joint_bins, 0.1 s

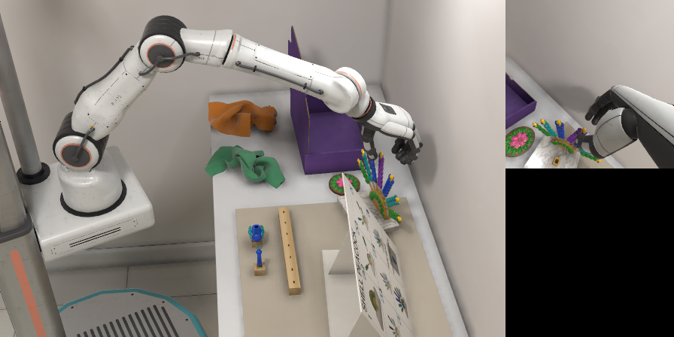R joints 29 34 78 18 41 -48, 756 -289 225, 4 7 -100, 99 -15 3, 39, tips 30 41 177, 30 102 178, 6 102 178, -17 103 172, -39 106 155. Torso joints 538. Base. Camera -169 -1510 1440, 32 70 -64, 90 -44 -3

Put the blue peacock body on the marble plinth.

130 121 131 131 138 112 73 128 128 128 128 128 128 128 128 128 128 128 128 128 128 128 128 128 128 128
